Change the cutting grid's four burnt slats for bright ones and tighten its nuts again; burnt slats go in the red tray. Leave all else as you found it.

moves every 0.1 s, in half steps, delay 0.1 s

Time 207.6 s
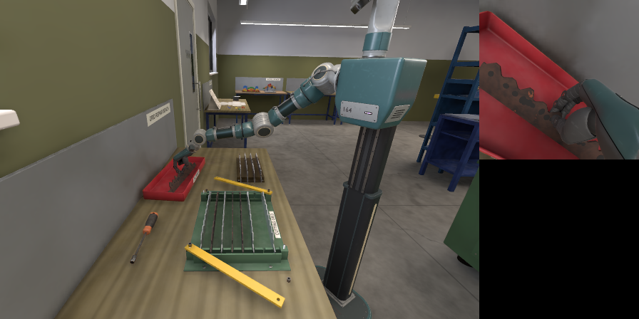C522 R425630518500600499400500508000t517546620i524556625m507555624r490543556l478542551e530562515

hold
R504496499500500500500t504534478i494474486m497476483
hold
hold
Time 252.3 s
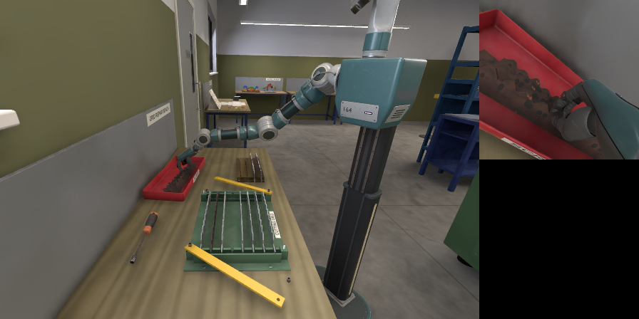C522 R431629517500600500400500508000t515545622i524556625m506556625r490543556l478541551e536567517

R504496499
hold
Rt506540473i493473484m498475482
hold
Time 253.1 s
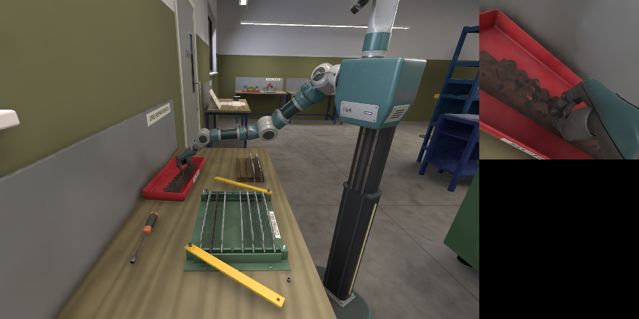C522 R431629517500600500400500508000t515544623i524555625m506556624r490543556l478541551e536567517

hold
hold
hold
hold
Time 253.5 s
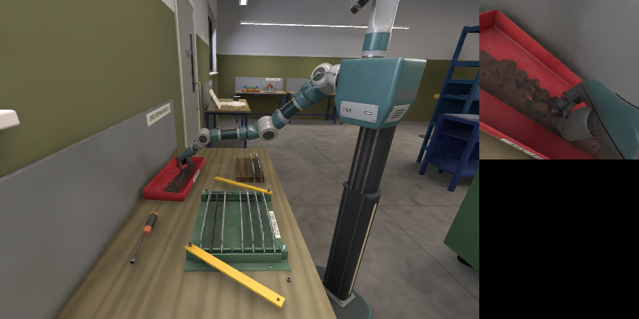C522 R431629518500600500400500508000t515544623i524555625m506555624r490543556l478541551e536567517

R506502498t505535478i495477487m498478485
R508508498500502500500t502516493i498490496m499490495
R508510498t500499500i501500500m500501500
R506510498500500500500t500499500i500501500
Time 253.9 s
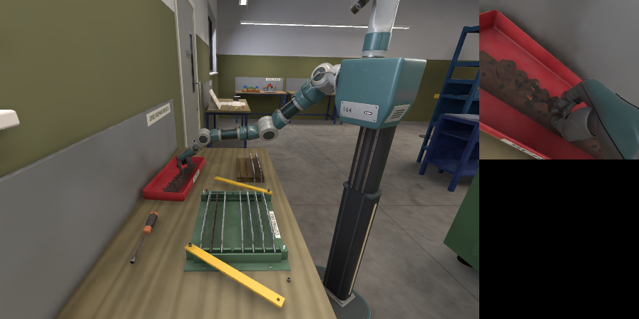C522 R431629517500600500400500509000t515543623i524556625m506557625r490543556l478541551e536567517

R506508498t500498500i500501500m500501500
R504500499i499502500m500501500
R500488500t500496500i500504500m500504500
R496476499t500490501i500506500m500507500r500498503l501498503
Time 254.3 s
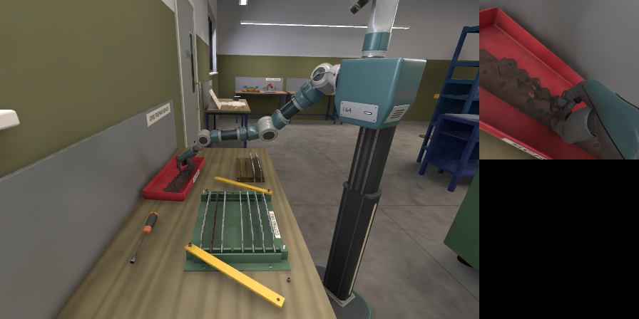C522 R430629518500600500400500509006t515539623i524561626m506561625r490543556l478541551e536567517

R496462499t500491501m500507500r500498507l500498505
R504452501i500503500r500498506l500499504
R523442508500498500500m500501500r500500502l500499505
R546440514i500499500m500497500r500500502
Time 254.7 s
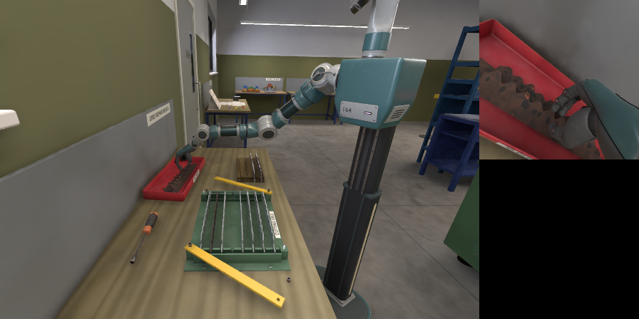C522 R431620518500600500400500508018t515532624i524565626m506566625r490540562l478539556e538567521

R579458527500498500500i500497500m500496500l501500503
R607484537500496500500r500499503
R623498541498494499500m500498500r500500502
R623500541498496499500r500500502l500500501
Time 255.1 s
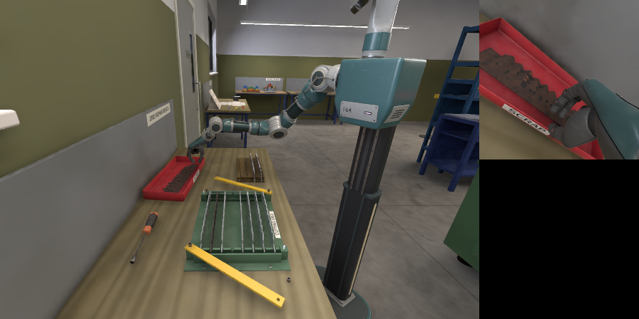C522 R452615526499600500400499506015t515532624i524562626m506562625r490540565l479539559e558570535

R622500539499496498500
R622500539499496498500e615502535
R621500541499496498500e616498526
R621500543499496498500
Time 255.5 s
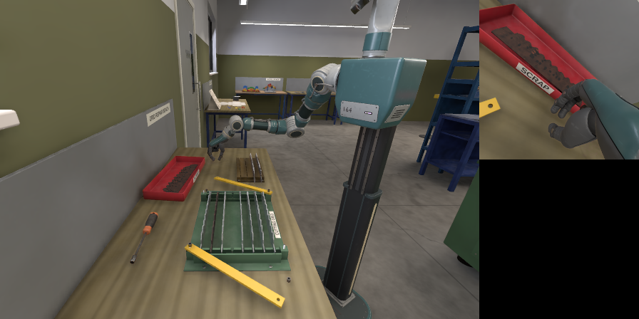C522 R477614535500600500400500503015t515532624i524562626m506562625r490540566l479539560e583570543

R623500543498496501500
R623502541498496501500
R618500540499496498500
R613500537499496498500
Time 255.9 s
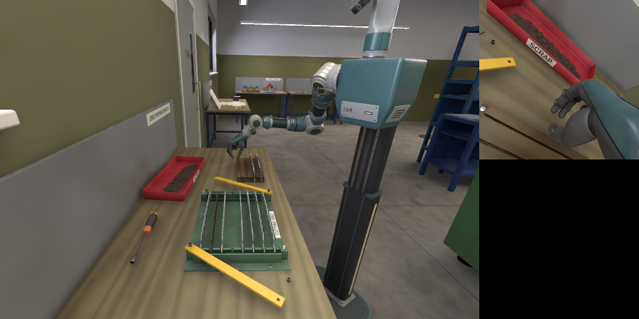C522 R504613544500600500400500500015t515532624i524562626m506562625r490540566l479539560e609565545

R601500532
R583502527500498500500e573478480
R551514516e541506469
R523524506e513516475
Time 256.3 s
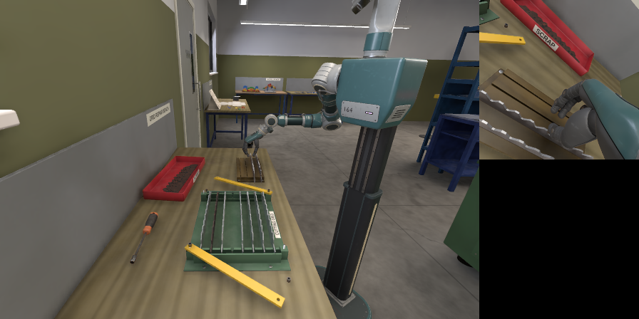C522 R522614551499600500400499498015t515532624i524562626m506562625r490540566l479539560e626561540

R506518498e499510490
R501508498e498502499
Re497500503
hold
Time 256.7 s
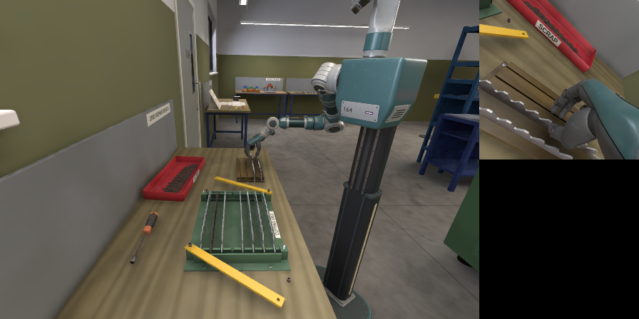C522 R523617551500600500400500498015t515532624i524562626m506562625r490540566l479539560e626562539

R499500496
R499510496
R499524498
R499530498
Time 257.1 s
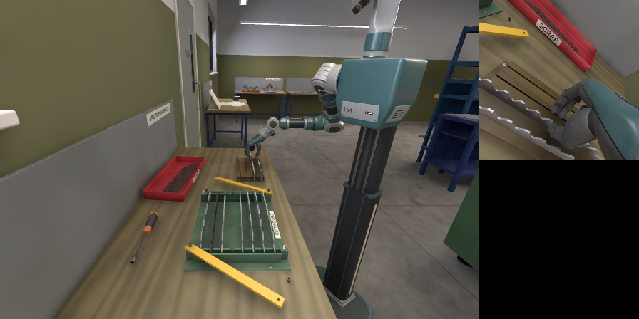C522 R523619551500600500400500498015t515532624i524562626m506562625r490540566l479539560e626563538

R499530496
R499526496
R499522498
R501512498
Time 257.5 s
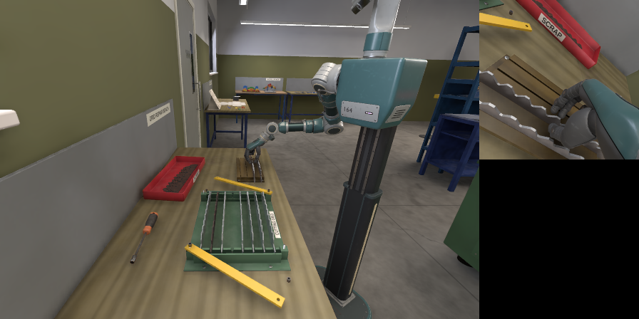C522 R522625551500600500400500498015t515532624i524562626m506562625r490540566l479539560e625564537

hold
R499500498
hold
hold
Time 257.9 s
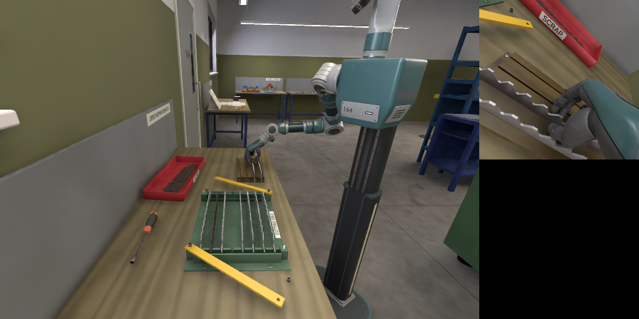C522 R523626551500600500400500498015t515532624i524562626m506562625r490540566l479539560e625565537

Rt500501501i500496500m500497500
Rt500503501i500494500m500495500
Rt500504500i500494500m500495500
Rt500506500i500494500m500495500
Rt500506500i500494500m500495500
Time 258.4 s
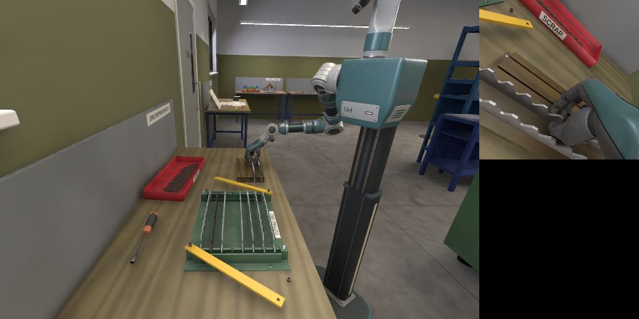C522 R523626551500600500400500498007t515535625i524556626m506557625r490540566l479539560e625565537

Rt500505500i499498499m500495500
Rt500506500i499499499m500499500
Rt502520491i497488495m499491494r500500499l500500499
Rt505538478i494478490m498482488r500500497l500500497
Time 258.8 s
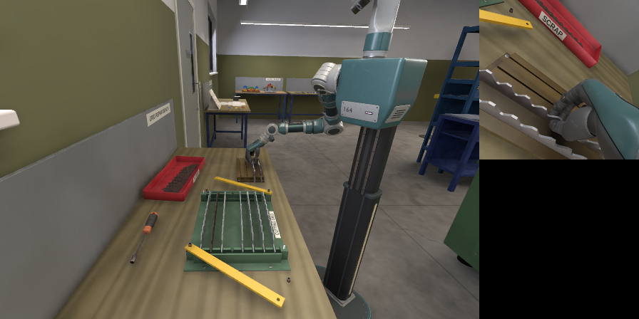C522 R522625551500600500400500498000t515540625i524554626m506554626r490540566l479539560e625565537

Rt508548463i492471484m498475482l501500497
R501494496t508547464m498476483r500500497
R501476496t508547465m497475483r500500497l501501497
R501452498i491471484
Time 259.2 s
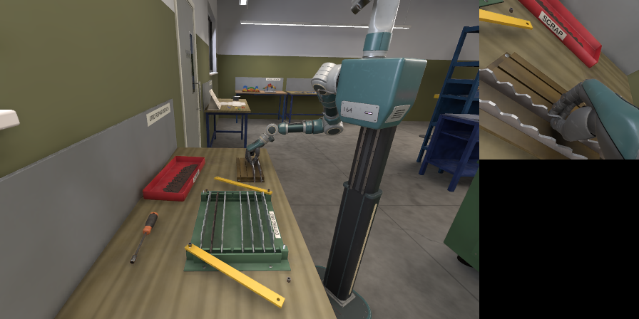C522 R522624551500600500400500498000t515542623i524553626m506553625r491540562l479539556e625564537

R501434498t508546466r500500497l500500498
R500426494r499500497l500500498
R493424475500498500500
R487432448
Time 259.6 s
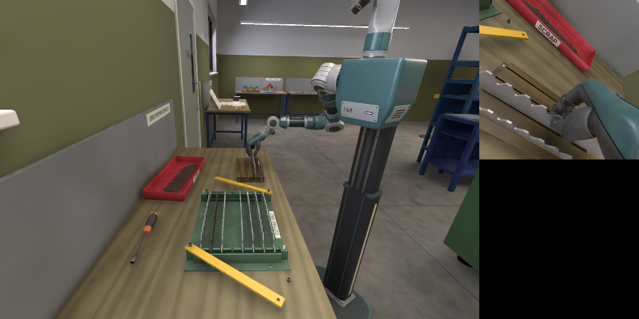C522 R523612550500600500400500498000t515541624i524552626m506553625r490540559l479540553e627560540

R478458411r500501498l500501498e480526487
R473484381
R471494369
R471496367r500502499l500501499
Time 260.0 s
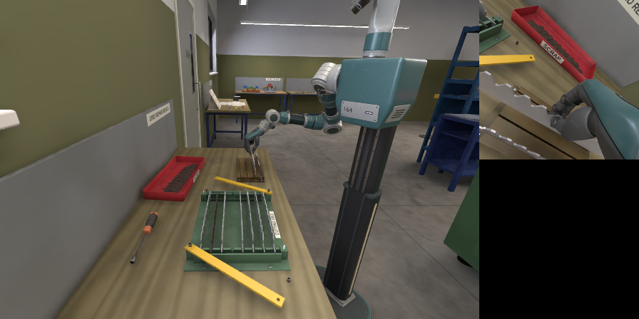C522 R518605530500600500400500498000t515541624i524552626m506553625r490541557l478541551e621568535

R471498367
R473498366
R473498368
R473498368502498499500
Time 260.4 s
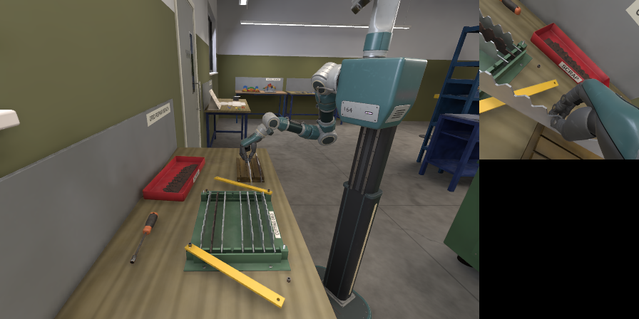C522 R511605501500600500400500498000t515541624i524552626m506553625r490542556l478542551e609581524

R473496368e423540450
R473496368e419532453
R474498370e423530437
R474498370e418522441
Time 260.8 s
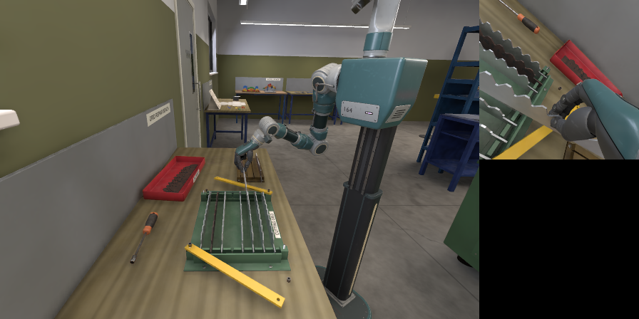C522 R505605473500600500400500498000t515542624i524552626m506553625r490542556l478542551e592589511

R476496369e419516437
R476496371e413508440
R478498369500500500500e412500436
R476500378e415492440
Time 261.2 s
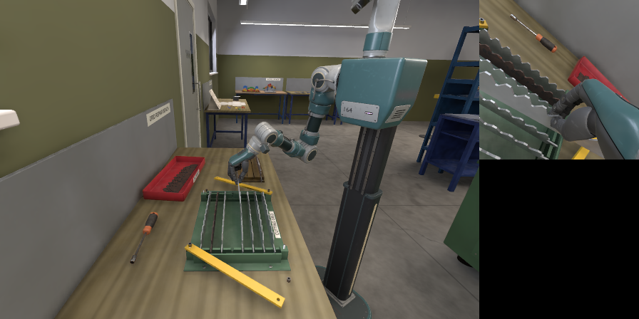C522 R499606445500600500400500498000t515542624i524552626m506553625r490542556l478542551e574590497

R483518401e432488460
R490538430e458492479
R496544466e489498493
R502538491e506502500
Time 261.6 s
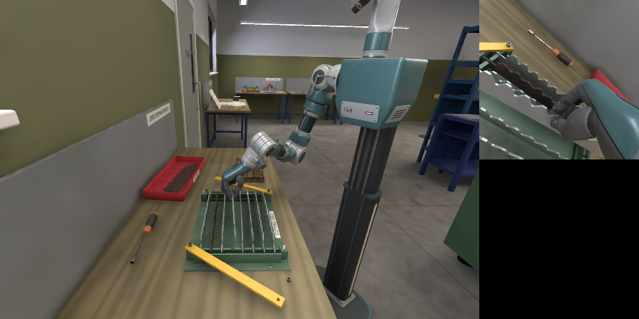C522 R495612425501600500400501498000t515542624i524552626m506553625r490542556l478542551e564589491

R504522501e508502506
hold
R502496499
R502496499501500502500
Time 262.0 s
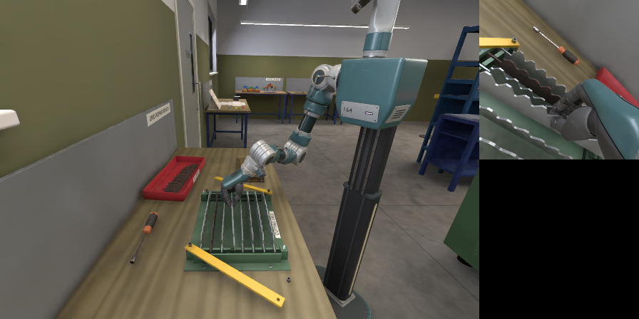C522 R495616425501600500400501498000t515542624i524552626m506553625r490542556l478542551e565589491

hold
hold
R504506501493504504500
R505514503488508508500
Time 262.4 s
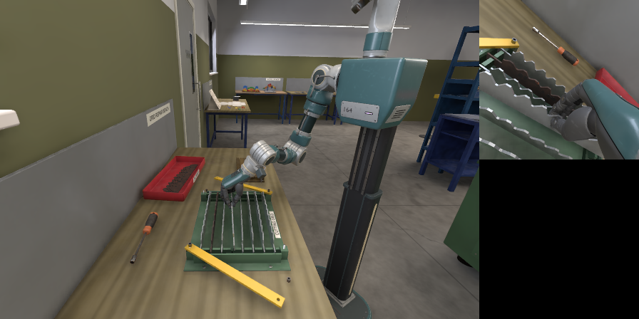C522 R494616425499600499400499498000t515542624i524552626m506553625r490542556l478542551e566589492

R507516502
R504514501
R504518499
R502518499
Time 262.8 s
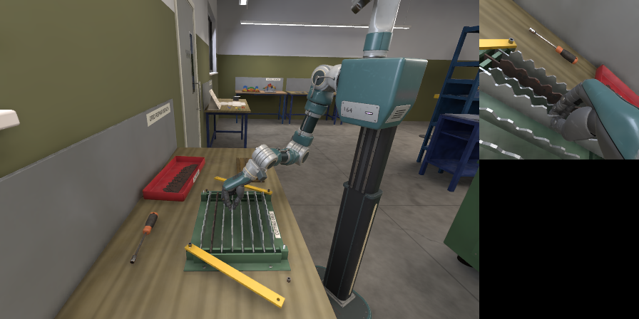C522 R495620425496600495400496502000t515542624i524552626m506553625r490542556l478542551e569590493

R504518499
R504516499
R504510499
R502502499
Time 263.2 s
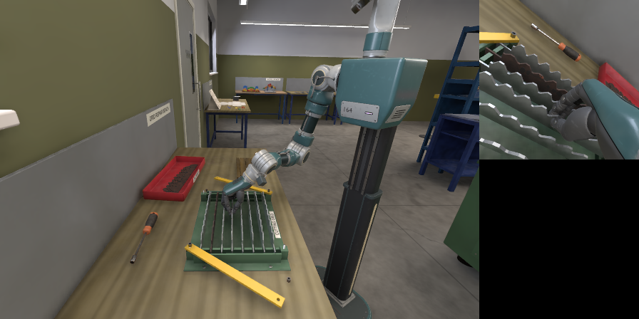C522 R495624425496600495400496502000t515542624i524552626m506553625r490542556l478542551e570590493

hold
hold
R502502499t503527487i495485493m499487493
R502500499500502500500t500501500i500499500m500499500
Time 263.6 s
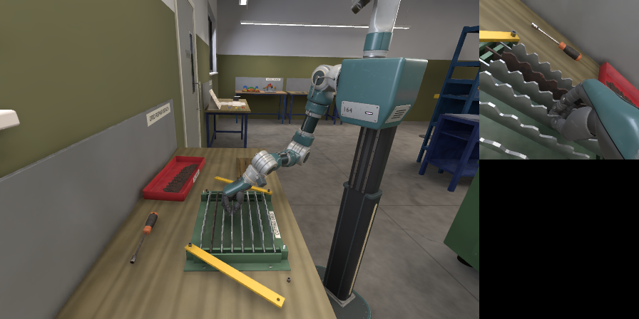C522 R495625425496600495400496501000t515541624i523552626m508553625r490542556l478542551e570590493

Rt500499500i501501500m499501500
R502500499500500500500t500499500i502502500m498501500
Rt500499499i501502499m499502499
R504496501t500499499i500503500m499503500
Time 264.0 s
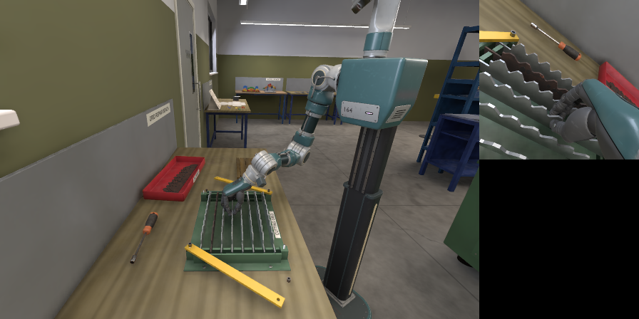C522 R495625425496600495400496502001t515538624i524555626m507554625r490542556l478542551e570590493

R502478499504500499500t500494499i500507500m500509500r500500503l500499503
R498458499505500496500i500505500m500507500r500499504
R482446495507500496500t500497500m500504500r500497504l501498506
R463446496507498496500t500499501m500499501r500499505l500499503
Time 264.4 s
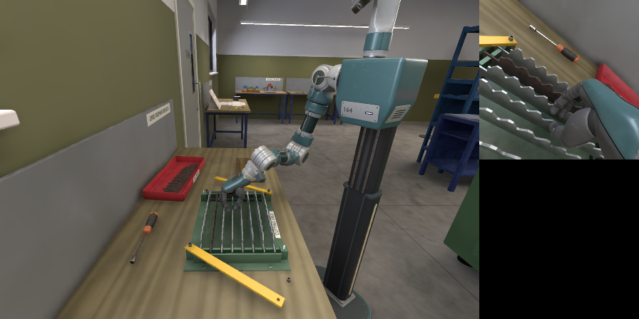C522 R493617425498600498400498502013t515533623i524560626m506562625r490541560l478540554e567590490

R440464495505496496500r500499504l500500503e438482481
R428488496501496498500t500501501m500499500r500500504l500500502
R445508498500496500500t500501500
R475518499r500500502l501500501
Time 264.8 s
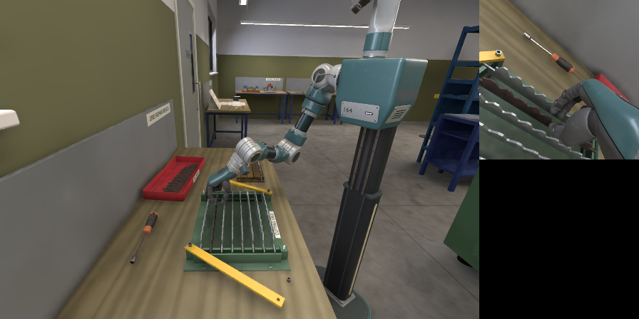C522 R479615424501600500400501498012t515533624i524560626m506561625r490540565l478540558e556586487

R496512499l501500501
R502504499
Rl500499501
hold
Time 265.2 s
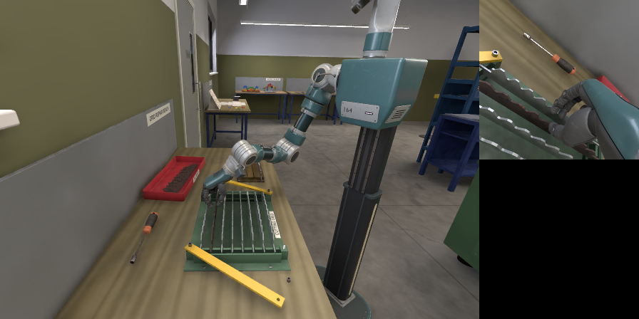C522 R479616424500600500400500498012t515534624i524560626m506561625r490540566l479539559e555586487

hold
hold
R504512499
R506526498
R506532498
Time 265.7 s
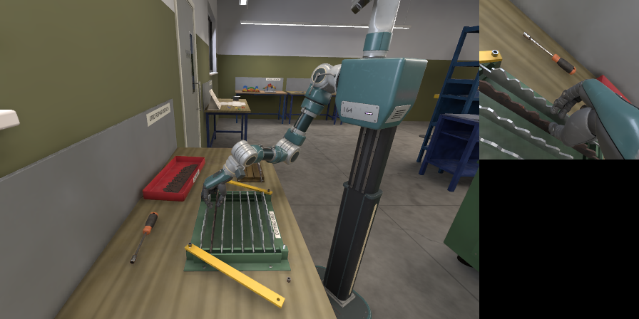C522 R479618424500600500400500498012t515534624i524560626m506561625r490540566l479539559e556586487

R504530499
R502526499
R502524501
R502516499
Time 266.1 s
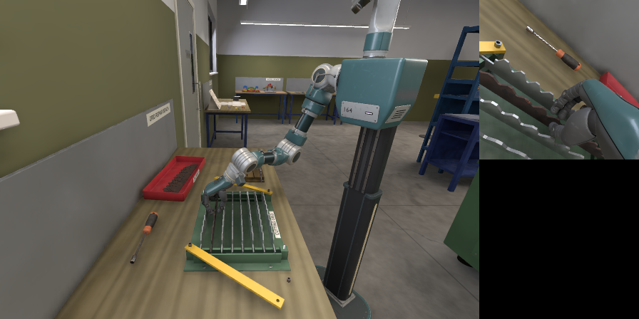C522 R479624424500600500400500498010t515534624i524560626m506557624r490540566l479539559e558587487

hold
Rm500506502
Rm500506503
Rt500502500i499496499m500505502
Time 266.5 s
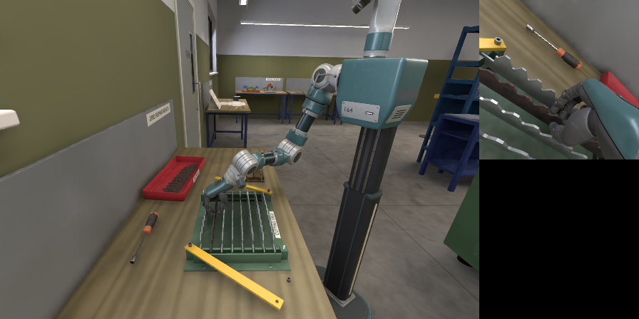C522 R479625424499600500400499499010t515534624i524560626m506557624r490540566l479539559e558587487

Rt500504500i499494499m501503501
Rt500504500i500494500
Rt500504500i500499500
Rt500504500i500502500
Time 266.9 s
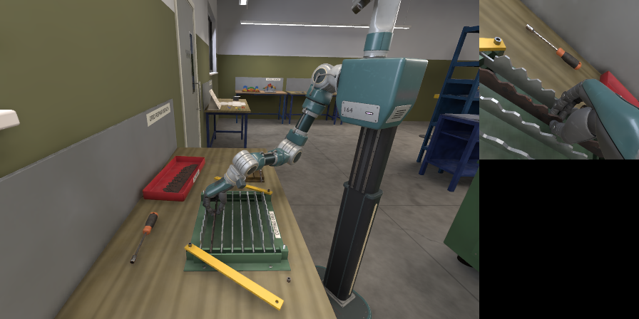C522 R479625424499600500400499499003t515538624i524556626m506556624r490540566l479539559e558587487

Rt500504500
Rt500504500i500501500
Rt501509496i499494498m500498499
Rt504528485i497484493m499489494r500500498l500501498
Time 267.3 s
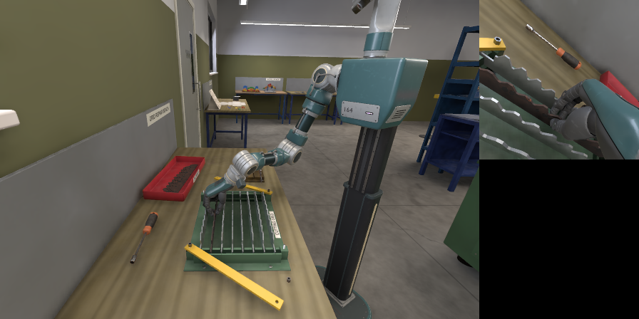C522 R479625424499600500400499499000t515541624i524557625m506556624r490540566l479539559e558587487

Rt507543470i495476488m498480488r500500497l501500497
Rt508545466i495475487m498479487r500500497l501501497
Ri495476487r500500497l501501498
Rr500500497l500500498
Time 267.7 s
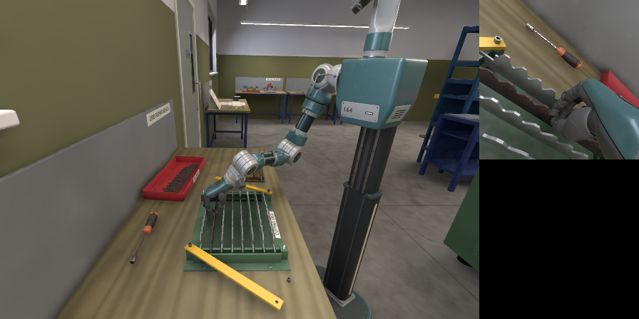C522 R479625424499600500400499499000t515543623i523554625m506554623r490540562l479540556e558587487

Rt508544467r500500497l500500498
Rm498479487r500500497l500500498
hold
R501500498r500501497l500501498
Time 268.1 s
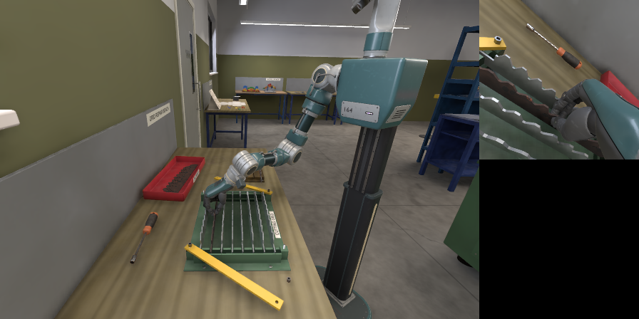C522 R479625424499600500400499499000t515543623i523554625m506554623r491540559l479540553e558587487

R501492498
R501482498
R499474498r499501499l500501499
R499466498
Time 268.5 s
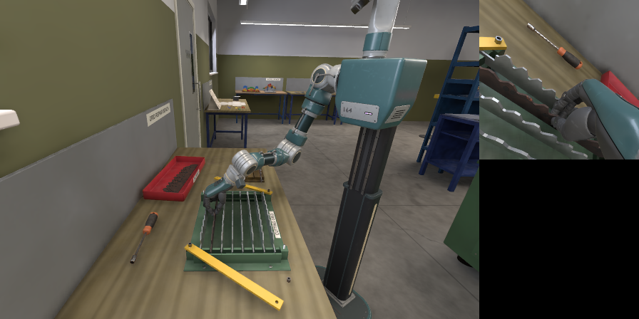C522 R479624424500600500400500498000t515543623i523555625m506555623r490541557l478541552e558587487

R501462498
R501458498t508544468m498478486r500502499
R502468499
hold
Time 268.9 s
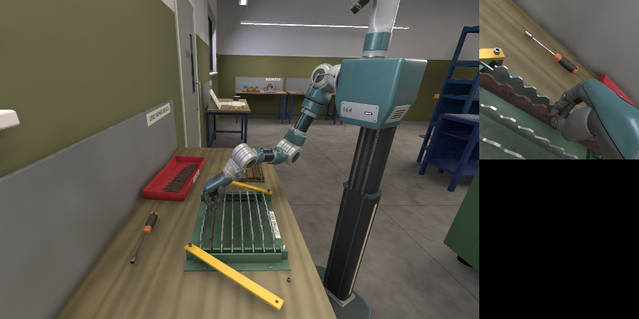C522 R479617423500600500400500498000t516543623i523555625m507554623r490543556l478542551e556586486

hold
hold
hold
R502494514
R502492527
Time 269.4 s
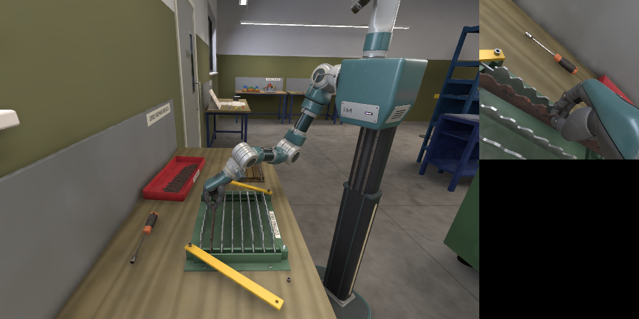C522 R479617424500600500400500498000t516543623i523555625m507554623r490543556l478542551e556586487

R500490535
R501488537
R502474527
R503456516e484492509
